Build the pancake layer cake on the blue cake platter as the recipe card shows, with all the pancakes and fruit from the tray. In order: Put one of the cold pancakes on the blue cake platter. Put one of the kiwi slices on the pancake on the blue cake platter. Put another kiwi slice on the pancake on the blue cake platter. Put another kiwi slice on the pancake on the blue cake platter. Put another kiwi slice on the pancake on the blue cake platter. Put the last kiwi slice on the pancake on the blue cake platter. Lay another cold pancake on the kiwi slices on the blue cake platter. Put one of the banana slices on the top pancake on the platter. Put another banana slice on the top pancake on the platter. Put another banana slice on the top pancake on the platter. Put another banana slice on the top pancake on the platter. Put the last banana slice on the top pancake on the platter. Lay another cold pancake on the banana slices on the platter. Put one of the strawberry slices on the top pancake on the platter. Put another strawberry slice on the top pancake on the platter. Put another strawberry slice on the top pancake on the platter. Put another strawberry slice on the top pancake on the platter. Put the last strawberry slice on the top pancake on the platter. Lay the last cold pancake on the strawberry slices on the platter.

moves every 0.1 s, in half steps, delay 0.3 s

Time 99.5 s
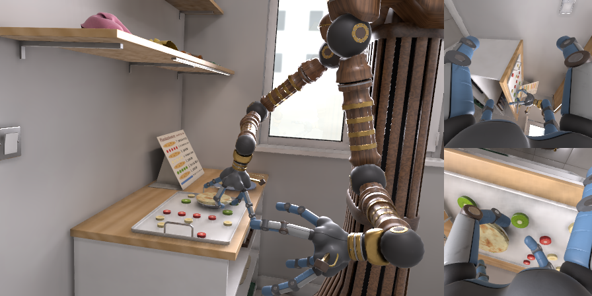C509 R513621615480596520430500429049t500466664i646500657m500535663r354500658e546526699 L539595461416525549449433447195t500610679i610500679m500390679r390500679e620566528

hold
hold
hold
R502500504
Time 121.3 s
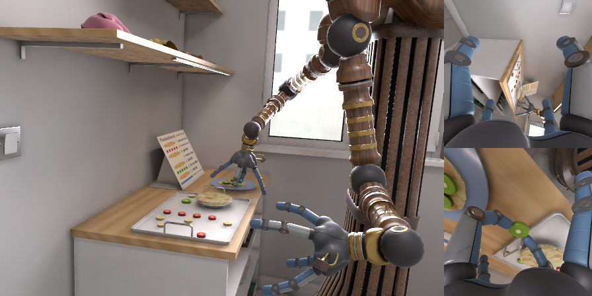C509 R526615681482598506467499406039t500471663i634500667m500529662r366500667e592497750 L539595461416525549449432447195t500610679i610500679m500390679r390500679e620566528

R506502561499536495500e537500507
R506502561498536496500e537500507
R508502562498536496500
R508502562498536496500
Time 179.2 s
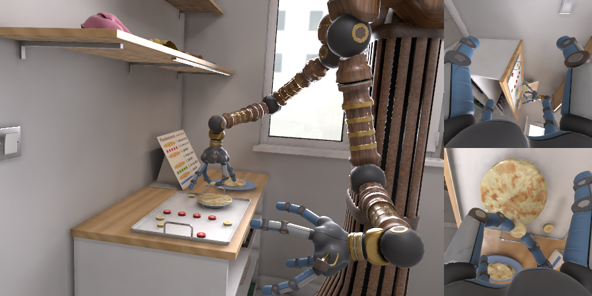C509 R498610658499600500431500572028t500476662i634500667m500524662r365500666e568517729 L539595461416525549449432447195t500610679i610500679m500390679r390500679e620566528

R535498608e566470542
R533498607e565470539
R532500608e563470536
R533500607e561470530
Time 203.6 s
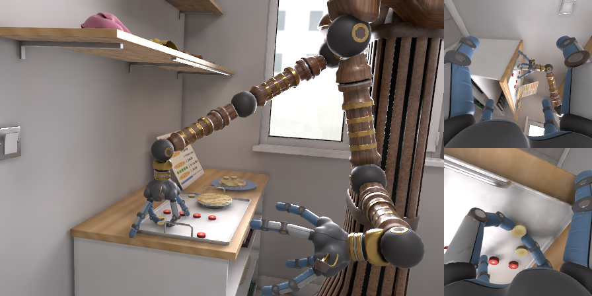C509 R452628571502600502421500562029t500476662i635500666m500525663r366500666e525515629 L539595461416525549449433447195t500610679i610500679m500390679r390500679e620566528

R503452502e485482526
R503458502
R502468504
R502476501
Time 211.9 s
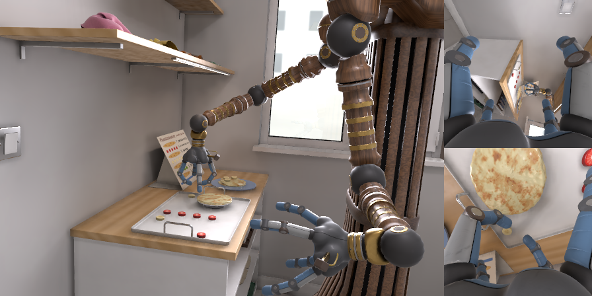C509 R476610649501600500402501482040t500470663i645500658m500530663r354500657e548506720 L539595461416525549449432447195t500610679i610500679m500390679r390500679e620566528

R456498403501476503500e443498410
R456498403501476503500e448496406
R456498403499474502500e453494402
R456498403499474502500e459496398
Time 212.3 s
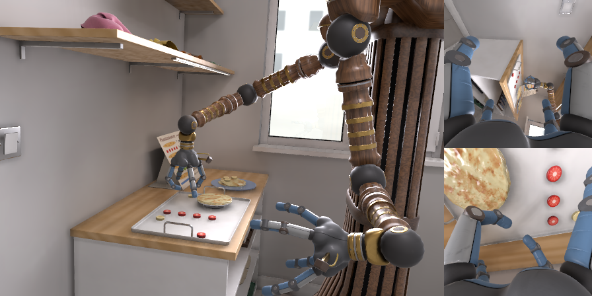C509 R466610627501600500407501464040t500470663i645500658m500530663r354500657e533505703 L539595461416525549449433447195t500610679i610500679m500390679r390500679e620566528

R456498403499476502500e465496392
R458504404499476502500e470496386
R462522418499476502500e482504386
R470540435499476502500e495516391
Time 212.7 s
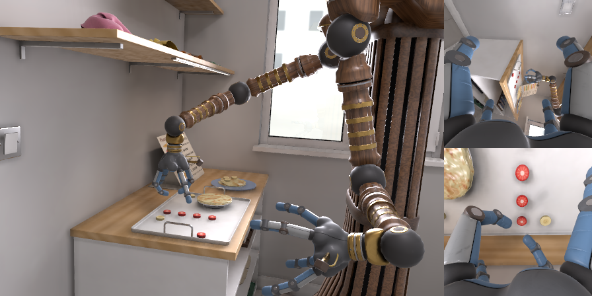C509 R457610609501600501415501448040t500470663i645500658m500530663r354500657e522504681 L539595461416525549449433447195t500610679i610500679m500390679r390500679e620566528

R484550463498474503500e504520424
R494546487500476504500
R501530503501480503500
R502512504499484502500
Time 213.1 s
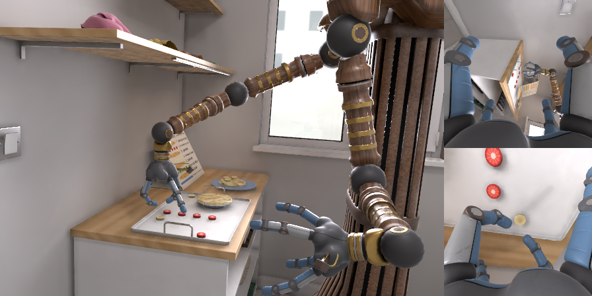C509 R448616589502600500427501431040t500470663i646500658m500530663r354500657e518505656 L539595461416525549449433447195t500610679i610500679m500390679r390500679e620566528

hold
R502500501499498502500
hold
R503498502
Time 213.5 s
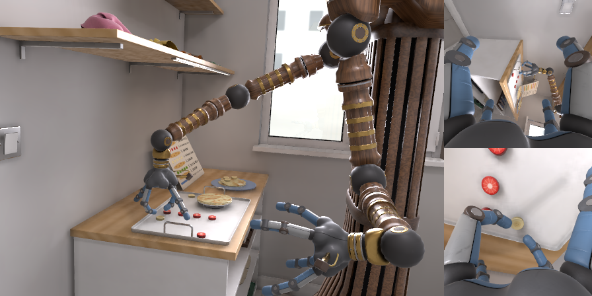C509 R447622588500600500438500422040t500470663i646500658m500530663r354500658e519508649 L539595461416525549449433447195t500610679i610500679m500390679r390500679e620566528

hold
R502500504
R502512504
R505524503
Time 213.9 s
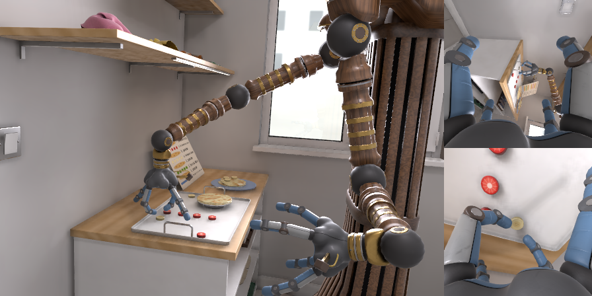C509 R447622588500600500438500421040t500470663i646500658m500530663r354500658e519508650 L539595461416525549449433447195t500610679i610500679m500390679r390500679e620566528

R506526501
R503524502
R502516501
R503510502
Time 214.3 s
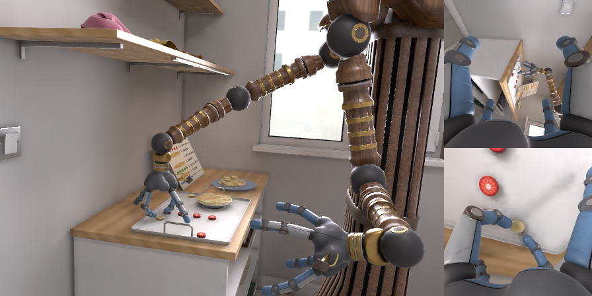C509 R447625588500600500438500421040t500470663i646500658m500530663r354500658e520509648 L539595461416525549449433447195t500610679i610500679m500390679r390500679e620566528

R502506504
hold
Rm500501500
Rt500503500m500497500
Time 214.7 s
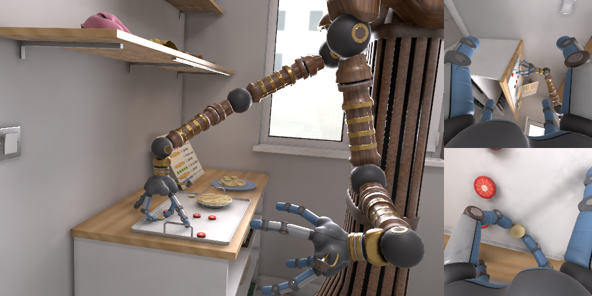C509 R447629588500600500438500421040t500470663i646500658m500530663r354500658e521511645 L539595461416525549449433447195t500610679i610500679m500390679r390500679e620566528

Rt500505500m500495500
Rt500505500
Rt500505500m500495500
Rt500501499m500498499
Rt500501499i496500504m500497498r503500503
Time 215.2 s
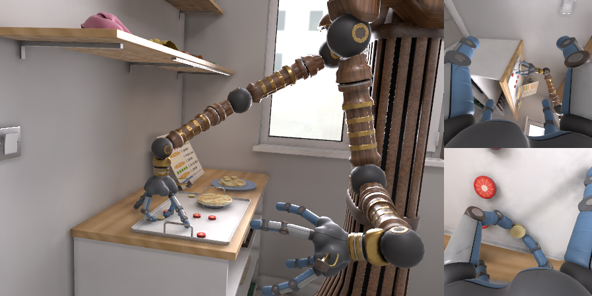C509 R447630589500600500438500422036t500472663i646500658m500528663r354500658e521512645 L539595461416525549449433447195t500610679i610500679m500390679r390500679e620566528

Rt500501499i494500505r505500504
Ri492500506m500497499r505500504
Ri495500504r504500503
Ri495500504r506500504
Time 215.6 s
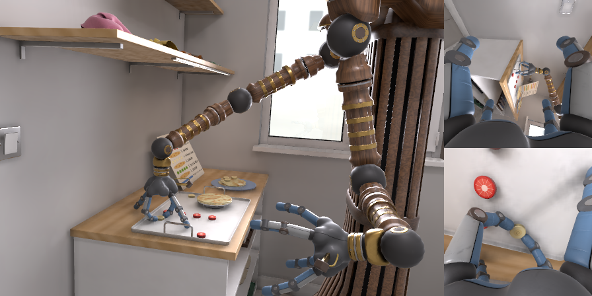C509 R447630589500600500438500422030t500475662i644500659m500525662r355500659e521512645 L539595461416525549449433447195t500610679i610500679m500390679r390500679e620566528

Rr506500504
R502496501
R502490501i496500503r502500502
R503484502
R503480502r501500501
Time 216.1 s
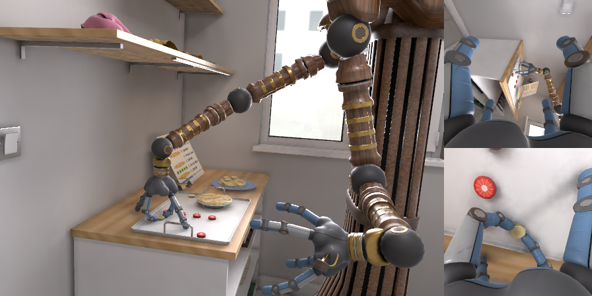C509 R447630588500600500438500422029t500475662i638500664m500524662r364500665e521512645 L539595461416525549449433447195t500610679i610500679m500390679r390500679e620566528

R502472501
R502464501
R502454501e486476520
R503452502e486472520
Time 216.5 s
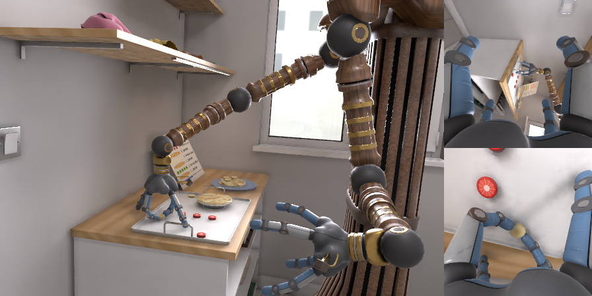C509 R447628589500600500438500422029t500475662i635500666m500524662r365500666e521511648 L539595461416525549449433447195t500610679i610500679m500390679r390500679e620566528

R503458502
R503468502
R503478499
R502484501
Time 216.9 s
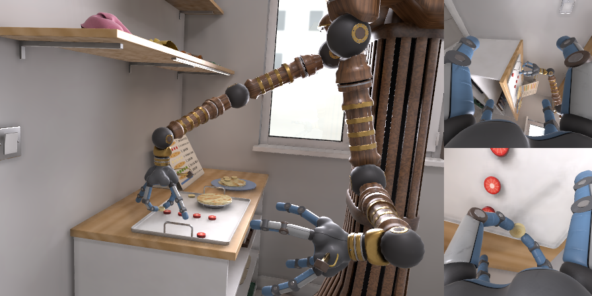C509 R447618588499600500438500422029t500475662i635500667m500524662r366500667e518506653 L539595461416525549449433447195t500610679i610500679m500390679r390500679e620566528

R502492501
hold
hold
hold
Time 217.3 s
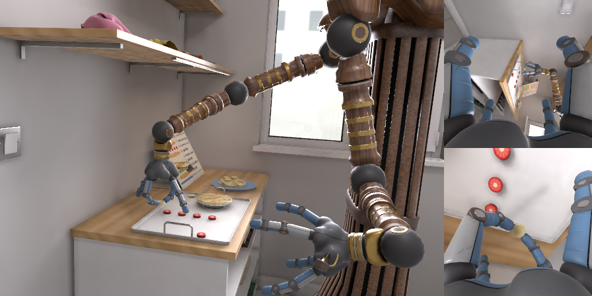C509 R447613588500600500438500422029t500475662i635500667m500524662r366500667e518504656 L539595461416525549449433447195t500610679i610500679m500390679r390500679e620566528

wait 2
R504498505
hold
R502498504
hold
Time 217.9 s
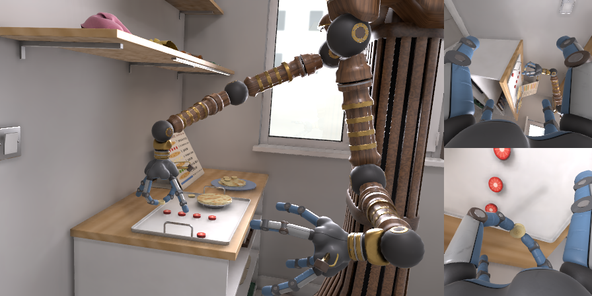C509 R447613588500600500438500422029t500475662i635500667m500524662r366500667e517504655 L539595461416525549449433447195t500610679i610500679m500390679r390500679e620566528

hold
R509486512
R517478526
R530480549
R541488569e511496585
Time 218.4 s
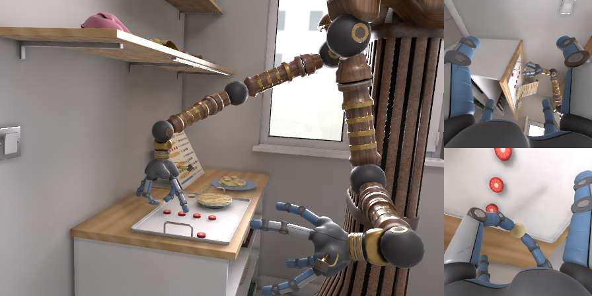C509 R448613589500600500438500421029t500475662i635500667m500524662r366500667e518504656 L539595461416525549449433447195t500610679i610500679m500390679r390500679e620566528

R548494585e520496599
R553498593e528500601
R555500594e536502599
R555498594e539500594
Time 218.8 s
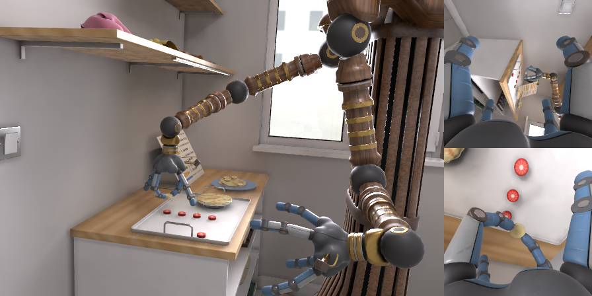C509 R454610601499600500438500421029t500475662i635500667m500524662r366500667e519503671 L539595461416525549449433447195t500610679i610500679m500390679r390500679e620566528

R555498594e542498591
R554498595e547498587
R554498595e550498582
R556500596501502498500e553492581
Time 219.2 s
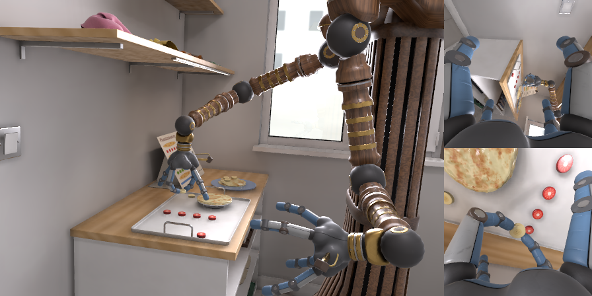C509 R466610621499600500438499421029t500475662i635500667m500524662r366500667e527502694 L539595461416525549449433447195t500610679i610500679m500390679r390500679e620566528

R555500594e555488577
R553500593e558488572
R555500594e562488570
R555498594e564486566
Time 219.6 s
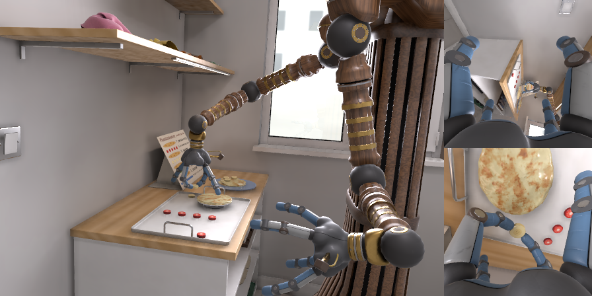C509 R477610641499600500437499422029t500475662i635500667m500524662r366500667e539501714 L539595461416525549449432447195t500610679i610500679m500390679r390500679e620566528

R555498594e565482563
R555500594e567480559
R553498593e569480556
R553498593e570478551
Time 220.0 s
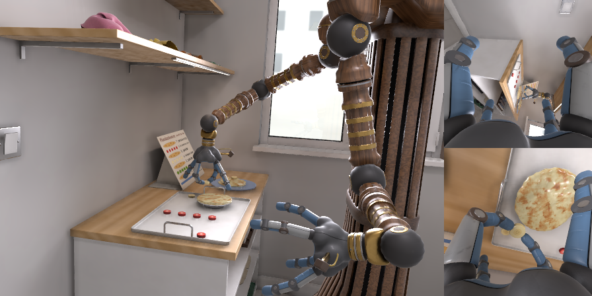C509 R489610662499600500437499422029t500475662i635500667m500524662r366500667e553498730 L539595461416525549449432447195t500610679i610500679m500390679r390500679e620566528

R553500593e570476547
R554498591e572476543
R556498592e572476539
R553498593e570472535
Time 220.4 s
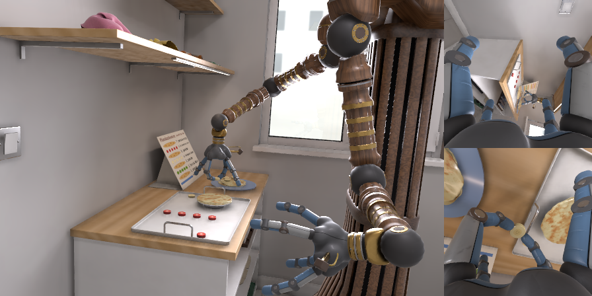C509 R501610682499600500437499422029t500475662i635500667m500524662r366500667e569494743 L539595461416525549449432447195t500610679i610500679m500390679r390500679e620566528

R554500591
R553500593501502498500
R554504591
R550512586e557482517
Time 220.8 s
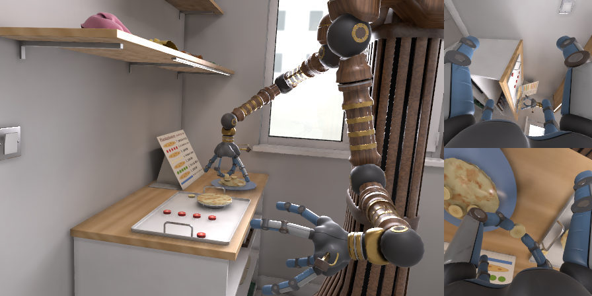C509 R512610702499600500437500422029t500475662i635500667m500524662r366500667e586488752 L540595461416525549449432447195t500610679i610500679m500390679r390500679e620566528

R538528563
R522540533
R511534513
R503522502
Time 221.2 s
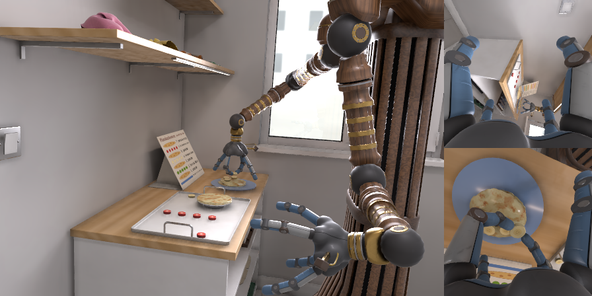C509 R523612722500600500437500422029t500475662i635500667m500524662r366500667e601483757 L540595461416525549449432447195t500610679i610500679m500390679r390500679e620566528

R501514498
R501514498
R501512498
R501508498
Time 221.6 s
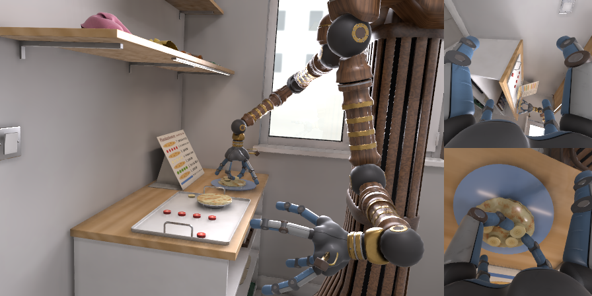C509 R525619725500600500437500422029t500475662i635500667m500524662r366500667e603487756 L539595461416525549449432447195t500610679i610500679m500390679r390500679e620566528

R501504498t500500499i502500498m500500499r497500498
Rt500498500i508500494m500503500r492500494
Rt500496501i511500491m500505501r489500491
hold
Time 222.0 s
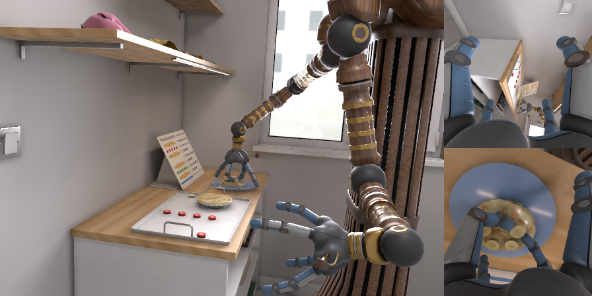C509 R525622725500600500437500422029t500475662i635500667m500524662r366500667e603489755 L539595461416525549449432447195t500610679i610500679m500390679r390500679e620566528

hold
Rt500499500i502500498
Rr499500499
hold
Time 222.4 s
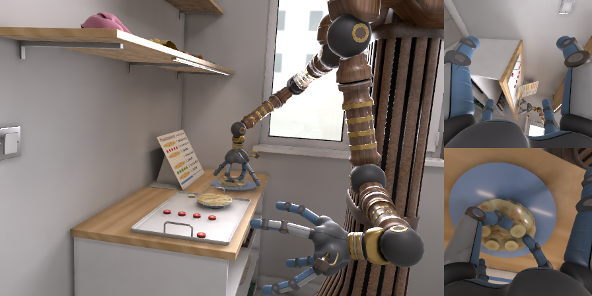C509 R525622725500600500437500422037t500472663i645500659m500528663r356500659e603489755 L539595461416525549449432447195t500610679i610500679m500390679r390500679e620566528

hold
hold
R502498497
R500498496
R500498496
R500498496
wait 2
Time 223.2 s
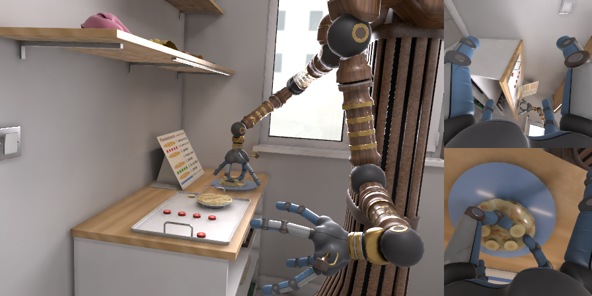C509 R525622725500600500437500422038t500471663i646500657m500529663r354500657e603489755 L539595461416525549449432447195t500610679i610500679m500390679r390500679e620566528

R501486498
R501472498499502502500t500499500m500502500
R497452494499508502500e502472508
R488440484500516500500t500499500
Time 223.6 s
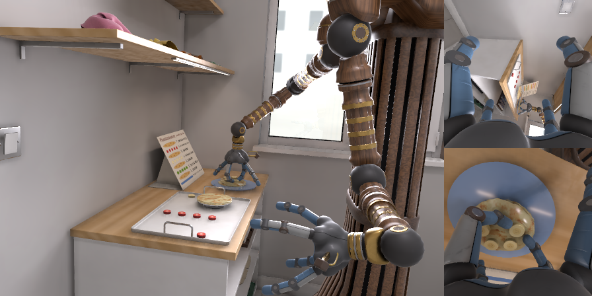C509 R525622724500600500437500422038t500471663i646500657m500529663r354500657e603490755 L539595461416525549449432447195t500610679i610500679m500390679r390500679e620566528

R468438463501524498500
R447448440500530500500
R433470425500530500500
R427490419500530500500e422534471
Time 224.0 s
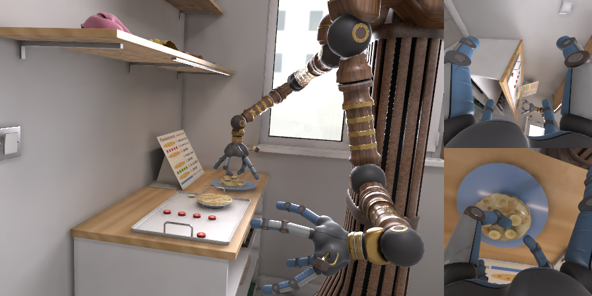C509 R523611722500600500430500428041t500470663i646500657m500530663r354500657e604484757 L540595461416525549449432447195t500610679i610500679m500390679r390500679e620566528

R425498418500532500500e416534466
R425498418500532500500e418532462
R427498419500530500500
R427498419500530500500
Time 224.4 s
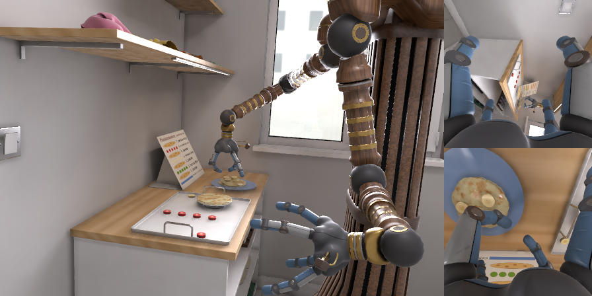C509 R508606706500600500415500447041t500470663i646500657m500530663r354500657e591488753 L539595461416525549449432447195t500610679i610500679m500390679r390500679e620566528

R427498419501532503500
R427500419501532503500e423528445
R428504420501530503500e424524440
R431514424499530502500e429528434
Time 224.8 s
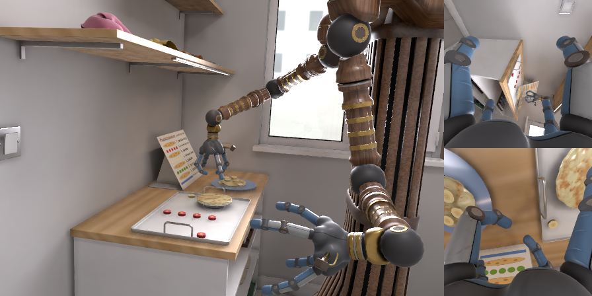C509 R493606691501600500406501466041t500470663i646500657m500530663r354500657e573496744 L539595461416525549449432447195t500610679i610500679m500390679r390500679e620566528

R442538439499526502500
R460560457501518503500
R481562477501510503500
R495552493
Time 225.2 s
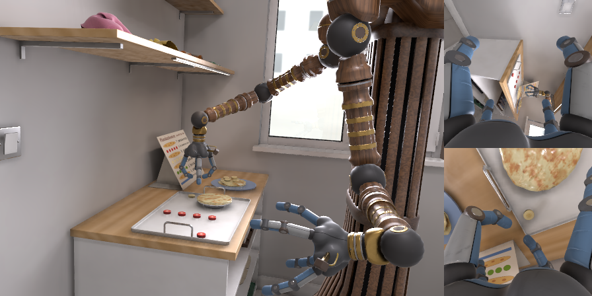C509 R475608672501600500400501492041t500470663i646500657m500531663r354500657e557502731 L539595461416525549449432447195t500610679i610500679m500390679r390500679e620566528

R502532501
R503512502
R503502502
R502500501
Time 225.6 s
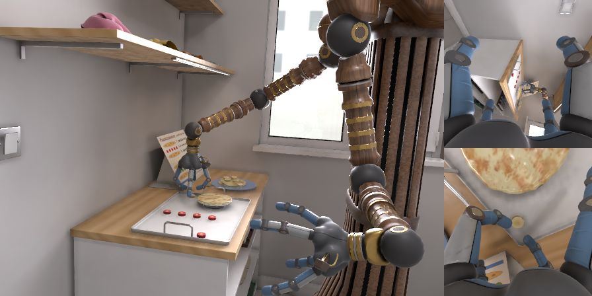C509 R471621667501600500400501499041t500470663i646500657m500531663r354500657e551510721 L539595461416525549449433447195t500610679i610500679m500390679r390500679e620566528

hold
hold
hold
hold
R503498502
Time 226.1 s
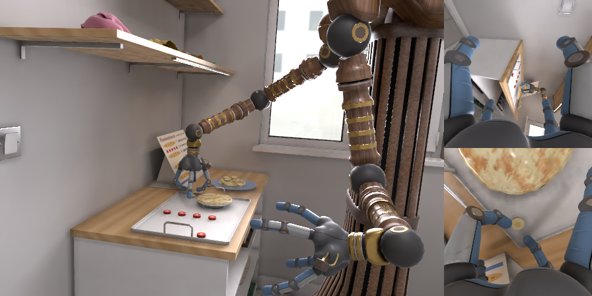C509 R471622668500600500400500499041t500470663i646500657m500531663r354500657e552511720 L539595461416525549449432447195t500610679i610500679m500390679r390500679e620566528

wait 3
R502514501e494502494
R502528501
R503530499
R503524499
